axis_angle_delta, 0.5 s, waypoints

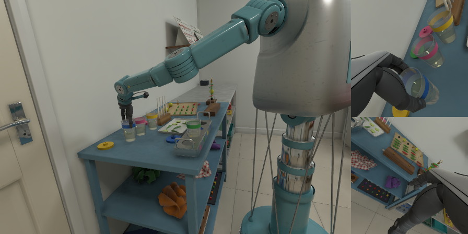R 338 -343 252, 0 0 -100, 87 50 0, 96, tips 15 -12 123, 21 106 124, 4 106 125. L 477 614 103, 0 1 -100, -100 3 0, 60, tips 15 -8 124, 21 -82 125, 4 -83 125. Base. Camera -415 831 378, 84 -46 -28, -49 -87 -7

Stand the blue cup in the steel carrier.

right position: -0.1 0.0 0.0; thumb: 0.0 0.0 0.0
left position: -2.0 -8.4 4.2; rotation: -0.50 0.30 0.81 1.3; gripper: 4.5; thumb: 0.1 -1.1 -0.1; index: 0.0 0.8 -0.1; middle: 0.0 0.2 0.0
base: 0.0 0.0 0.0
